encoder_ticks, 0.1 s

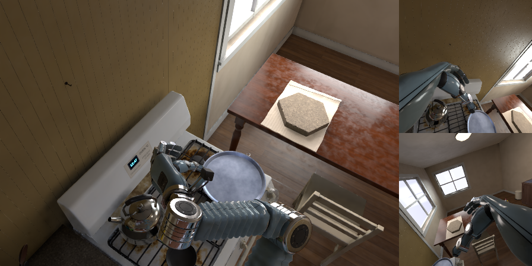R joints 115 63 -42 99 75 -91 113, 482 -47 786, 32 77 -55, 92 -38 -1, 108, tips 16 23 126, 25 155 127, 7 155 127, -11 156 122, -28 156 103. L joints 119 23 55 115 -76 -110 -3, 316 476 706, 79 -27 -55, -21 -96 16, 67, tips 16 -43 128, 25 -126 127, 6 -126 127, -11 -127 122, -27 -127 106. Torso joints 588. Camera -59 264 1351, 56 28 -78, 53 -85 8
3355,2764,1569,3171,2906,1012,3338,108,16,23,126,25,155,127,7,155,127,-11,156,122,-28,156,103,3400,2311,2679,3360,1179,794,2015,67,16,-43,128,25,-126,127,6,-126,127,-11,-127,122,-27,-127,106,588

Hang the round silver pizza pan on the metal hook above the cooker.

3355,2764,1570,3172,2906,1013,3338,108,16,23,126,25,155,127,7,155,127,-11,156,122,-28,156,103,3308,2222,2686,3450,1221,828,1998,48,16,-55,128,25,-115,127,6,-115,127,-11,-116,122,-27,-122,106,588
